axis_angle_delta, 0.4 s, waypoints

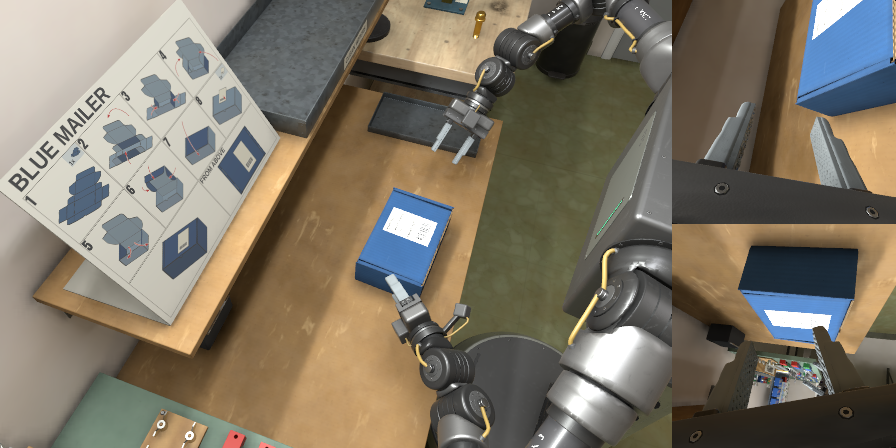R 470 -193 175, 17 73 -66, -93 -9 -34, 50. L 416 200 152, 75 -61 -25, -34 -3 -94, 50. Base. Camera 269 705 1073, 29 -52 -80, -87 -50 0

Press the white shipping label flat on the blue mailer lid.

done
